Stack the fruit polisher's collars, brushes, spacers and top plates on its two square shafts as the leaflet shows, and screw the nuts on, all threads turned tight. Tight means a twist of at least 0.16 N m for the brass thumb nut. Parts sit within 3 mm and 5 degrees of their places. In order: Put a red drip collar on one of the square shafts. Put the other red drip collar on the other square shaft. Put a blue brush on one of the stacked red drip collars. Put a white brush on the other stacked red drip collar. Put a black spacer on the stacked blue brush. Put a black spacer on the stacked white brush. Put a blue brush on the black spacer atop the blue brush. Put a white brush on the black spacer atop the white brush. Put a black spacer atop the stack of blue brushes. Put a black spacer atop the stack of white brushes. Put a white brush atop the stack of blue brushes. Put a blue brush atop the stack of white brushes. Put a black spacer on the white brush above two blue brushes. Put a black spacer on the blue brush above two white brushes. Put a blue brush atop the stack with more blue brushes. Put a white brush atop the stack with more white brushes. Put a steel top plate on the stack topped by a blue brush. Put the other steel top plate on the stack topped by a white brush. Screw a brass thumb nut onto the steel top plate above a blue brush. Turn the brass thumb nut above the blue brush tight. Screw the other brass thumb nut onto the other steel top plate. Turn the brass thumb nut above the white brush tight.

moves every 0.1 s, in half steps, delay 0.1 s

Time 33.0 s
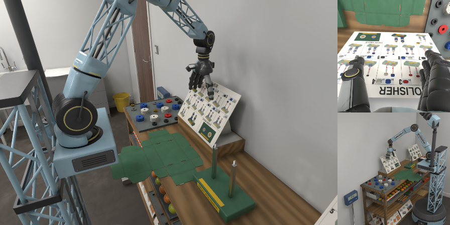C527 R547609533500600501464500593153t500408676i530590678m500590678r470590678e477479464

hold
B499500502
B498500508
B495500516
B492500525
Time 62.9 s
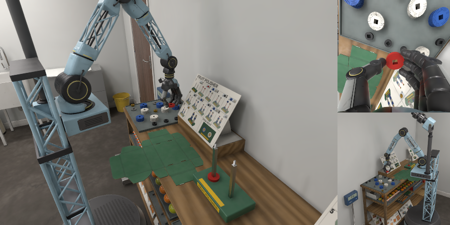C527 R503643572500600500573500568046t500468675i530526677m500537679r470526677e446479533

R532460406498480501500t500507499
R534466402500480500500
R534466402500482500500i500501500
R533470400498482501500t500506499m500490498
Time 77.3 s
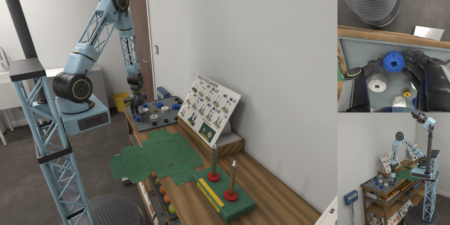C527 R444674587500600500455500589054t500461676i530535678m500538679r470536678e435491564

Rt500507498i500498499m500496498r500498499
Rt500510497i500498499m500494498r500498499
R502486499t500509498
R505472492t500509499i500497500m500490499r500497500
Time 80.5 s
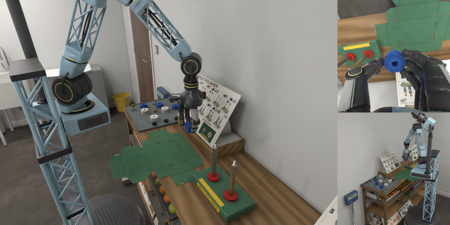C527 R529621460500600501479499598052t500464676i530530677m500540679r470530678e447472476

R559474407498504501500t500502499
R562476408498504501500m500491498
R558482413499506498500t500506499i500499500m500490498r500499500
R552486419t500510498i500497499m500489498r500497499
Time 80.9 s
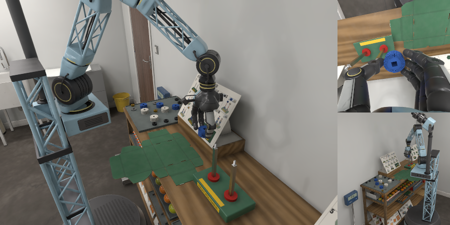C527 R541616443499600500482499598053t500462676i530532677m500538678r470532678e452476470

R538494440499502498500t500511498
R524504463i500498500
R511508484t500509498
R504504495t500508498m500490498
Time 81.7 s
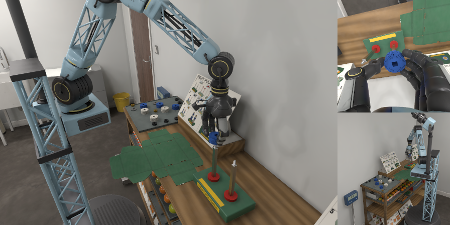C527 R548616431500600500484500599052t500464676i530530677m500540679r470530677e458482463

R499516498
R499526498
R500532500502500499500t500505499
R500530500
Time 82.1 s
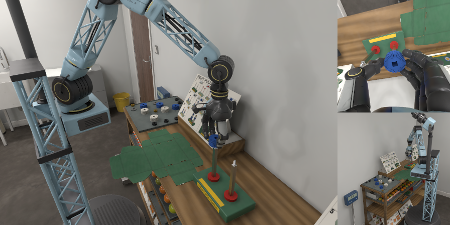C527 R548620431500600500485500599052t500464676i530530677m500539678r470530678e459483463

R500524500
R500520500m500490498
R498524501
R500542500
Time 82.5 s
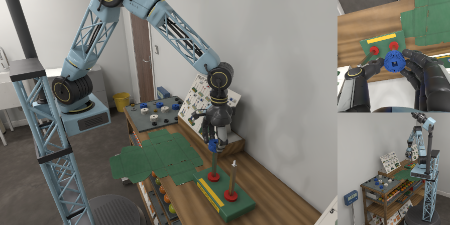C527 R548625431500600501485499599052t500464676i530530677m500539678r470530678e462485461

R500564500
R499568498500500493500t500506499m500489498
R496560500502500482500
R493548500505500471500m500491499
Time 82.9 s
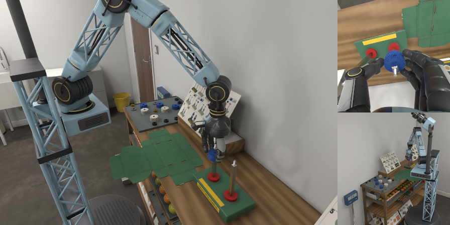C527 R548640431506600502485499599052t500464676i530530677m500539678r470530678e466490457

R493544500505498463500m500490499e470494450
R494538499505498463500e466498443
R496530500504498469500e466504432
R496526500504500473500
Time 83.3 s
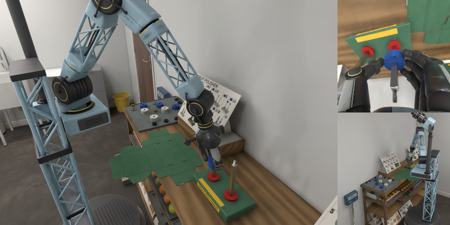C527 R547648431529596505483500599052t500464676i530530677m500539679r470530678e460490446

R497530499504500476500t500505499i500501500m500491498r500501500
R496540500502498482500
R498546501502498489500
R500550500m500490498
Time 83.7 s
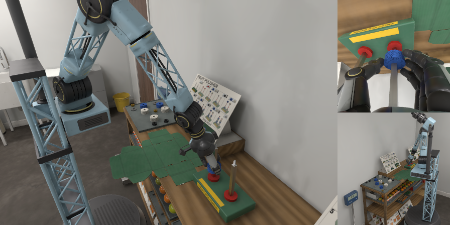C527 R547656431540591506483501599052t500464676i530531677m500539679r470531678e457495431

R500542500t500506499i500499500m500489498r500499500
R498530501t500507499
R498516501
hold
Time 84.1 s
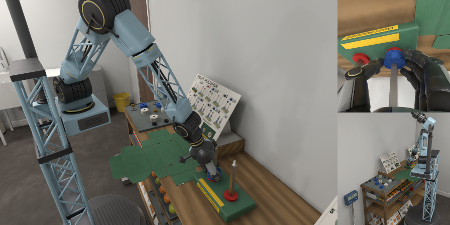C527 R547662431541591507483500599052t500464676i530530677m500538678r470530678e459500427

Rt500506499m500491499
hold
Ri500501501r500501500
Rt500503499i500501500m500496499
Rt500499500i500499500m500499500r500499500
R500500500i500500499m500501500r500501500
Rt500499500i500501500
R500492500t500499500i500502500m500501500r500502500
R500478500499500506500t500499500i500502500m500501500r500502500
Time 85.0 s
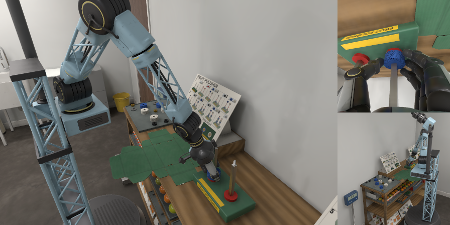C527 R547662431541591507483500599056t500462676i530531677m500541679r470532678e459500427

R501470502499500513500t500495500i500506500m500505500r500505500
R504468502496500519500t500492500i500511501m500508500r500511501
R504470500495500525500t500492500i500512501r500511501e533476584
R506466501495502529500m500503500r500508500e532484579
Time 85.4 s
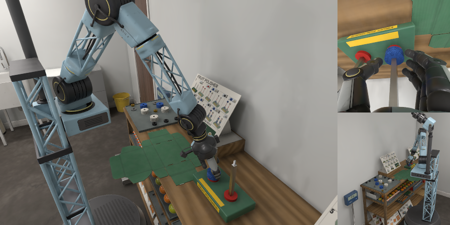C527 R547657431532594506482500598066t500457676i530539678m500546679r470539678e461496437

R509460499493502538500e541490590
R509458503491500541500m500498500
R503452505492500539500m500497500r500501500
R483460518494498528500
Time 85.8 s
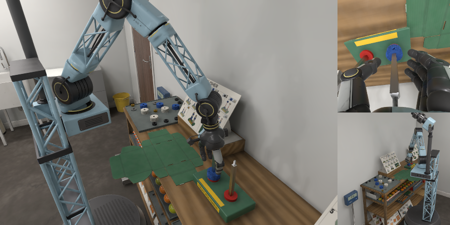C527 R547647431506600502483500599070t500453676i530544678m500546679r470544678e469493455

R455480545495496515500
R433500569497492507500
R424512582498492501500
R427518583500492500500
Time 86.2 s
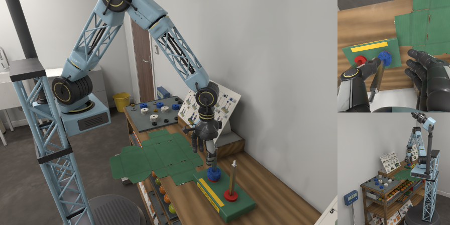C527 R535646444501600500478501598069t500453676i530544678m500545679r470544678e465487463

R429520586501492502500
R433518588501492502500
R434518590501492502500
R436518589501492502500
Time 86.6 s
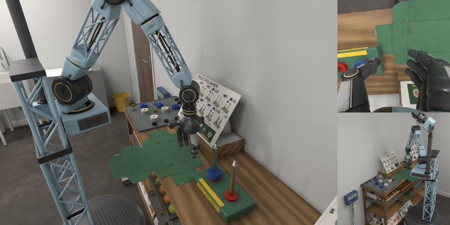C527 R522650460500600500474500596069t500453676i530544678m500545679r470544678e462483469

R440518591500492500500
R441516593500492500500e494488556
R442516595501492502500e496490560
R445514595501492502500
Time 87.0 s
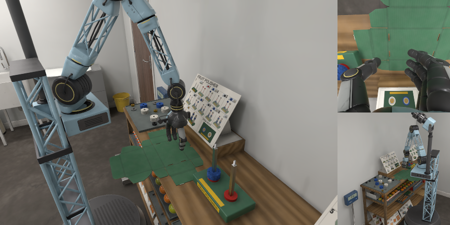C527 R509654479500600500468501595069t500453676i530544678m500545679r470544678e460480480

R446514597501490502500
R447512598500492500500
R450512599500492500500
R452510600501492502500
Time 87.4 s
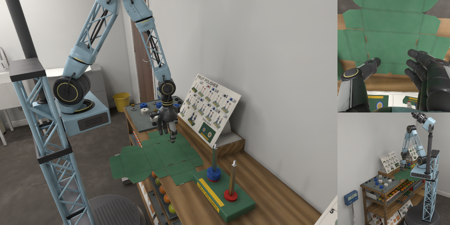C527 R496657503500600499461501592069t500453676i530544678m500545679r470544678e458478498

R455508600501492502500
R456508602500492500500
R457508604500490500500
R458506605503490501500
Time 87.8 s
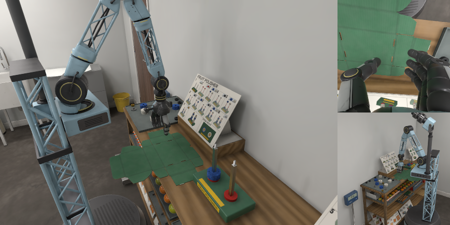C527 R487659524500600499456501590069t500453676i530544678m500545679r470544678e456479514

R463504605503492501500
R465504604501492502500
R467504607500492500500e471508576
R470504608502492499500e468508576
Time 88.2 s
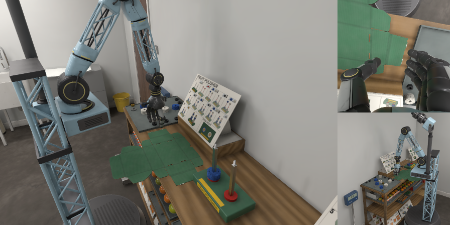C527 R480659544500600499451500587069t500453676i530544678m500545679r470544678e452479525

R470502608502492499500
R472504608501492502500
R477506608501492502500
R481508603500492500500
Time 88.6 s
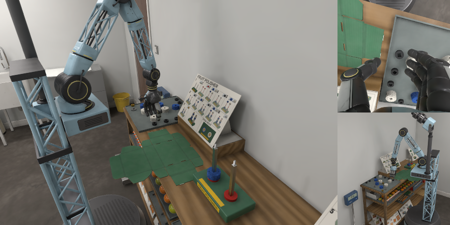C527 R473660570500600500445500584069t500453676i530544678m500545679r470544678e444483544

R484512594502492499500
R489516571
R495520541
R498516516
